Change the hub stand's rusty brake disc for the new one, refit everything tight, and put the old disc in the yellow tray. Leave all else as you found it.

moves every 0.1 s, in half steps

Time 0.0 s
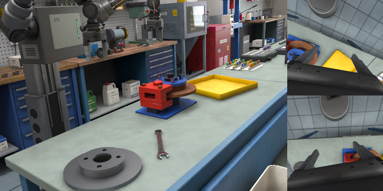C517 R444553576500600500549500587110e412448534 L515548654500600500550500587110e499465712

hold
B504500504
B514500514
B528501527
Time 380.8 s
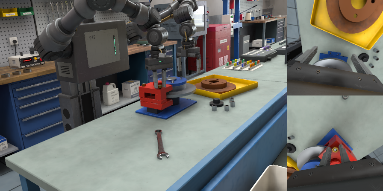C517 R513583547500600500410500457026e463483522 L555584618500600500572500431110e565497676

R500500500502388501500
R500500500501388498500
R500500500501390498500
R500498500500388500500e498490509
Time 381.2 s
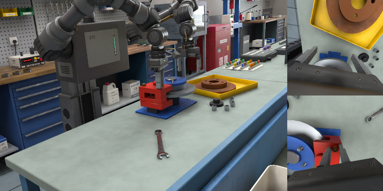C517 R513583547500600500471500404026e462479526 L555584618500600500572500431110e565497676

R498500499500388500500
R500500500501390498500e500500500
R500500500500388500500
R500500500500390500500e500502500
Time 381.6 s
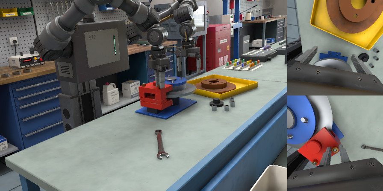C517 R513583547500600500552500414026e462478527 L555584618500600500572500431110e565497676

R500500500500390500500e499506492
R498500499500390500500
R498500499500388500500e500500500
R500498500500392500500
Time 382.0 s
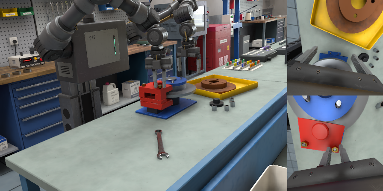C517 R513583547500600500598500481026e462478527 L555584618500600500572500431110e565497676

R500500500502400501500e500500500
R500500500502414501500e501506493
R500500500500450500500
R500500500500482500500
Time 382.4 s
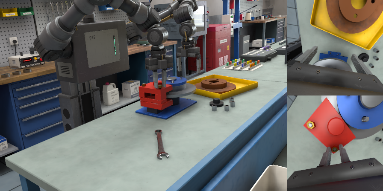C517 R513583547500600500592500539026e462479526 L555584618500600500572500431110e565497676

hold
R500500500500500500483
hold
hold
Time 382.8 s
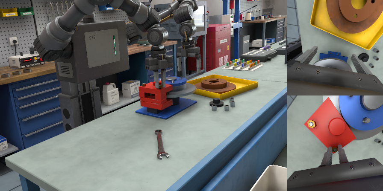C517 R513583547500600500591500541016e462479526 L555584618500600500572500431110e565497676

hold
hold
R500500500500500500493
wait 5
R500500500500534500500
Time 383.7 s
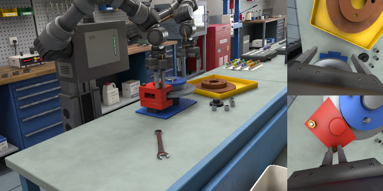C517 R513583547500600500592500538016e462479526 L555584618500600500572500431110e565497676

R500500500500570500500
R500500500500592500500
R500500500498604499500
R500500500498610499500
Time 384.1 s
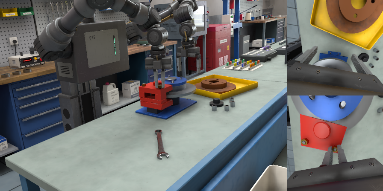C517 R513583547500600500595500468016e463482522 L555584618500600500572500431110e565497676

R500500500500612500500
R500500500500612500500
R500500500500612500500e504518485
R500500500500612500500
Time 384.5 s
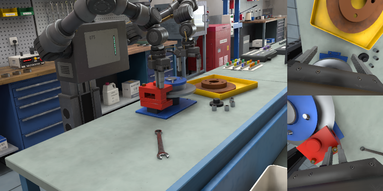C517 R513583547500600500540500408016e463487518 L555584618500600500572500431110e565497676

R500500500500612500500
R500500500500610500500
R500500500499610502500
R500500500499612502500e505518491
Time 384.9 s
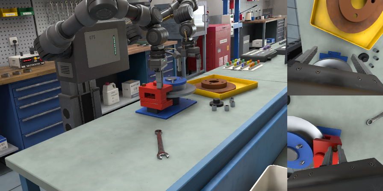C517 R513583547500600500459500409016e464492515 L555584618500600500572500431110e565497676

R500500500500610500500
R500500500500610500500e502514494
R500500500500612500500e500500503
R500500500499612502500
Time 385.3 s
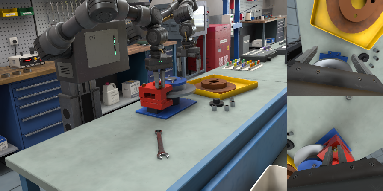C517 R513583547500600500405501468016e465495513 L555584618500600500572500431110e565497676

R500500500499612502500e502496504
R500500500500612500500
R500500500500612500500e500496503
R500500500499610502500e501494506
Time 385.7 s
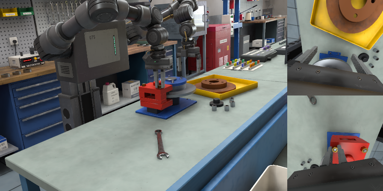C517 R513583547500600500413500550016e465495513 L555584618500600500572500431110e565497676

R500500500499610502500e500498503
R500500500500610500500e500498503
R500500500500610500500
R500500500499600502500
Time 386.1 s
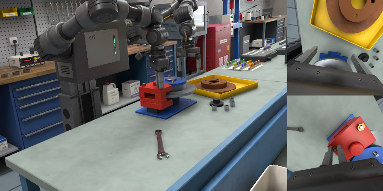C517 R513583547500600500476500597016e465495513 L555584618500600500572500431110e565497676

R500500500500582500510e503504500
R500498500500548500500
R500498500500516500500
hold
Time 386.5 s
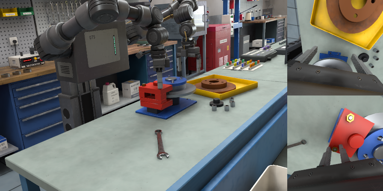C517 R513583547500600500506500600026e465496513 L555584618500600500572500431110e565497676

R498500499500494500500
R498500499500464500500
R500500500500430500500e497482510
R499500502500406500500
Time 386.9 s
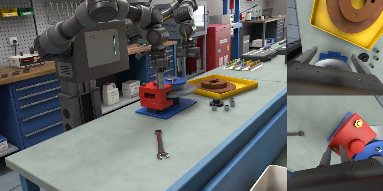C517 R513583547500600500470500596026e465494514 L555584618500600500572500431110e565497676

R499500502500394500500
R500500500500390500500
R500500500500388500500e496476515
R500498500500388500500
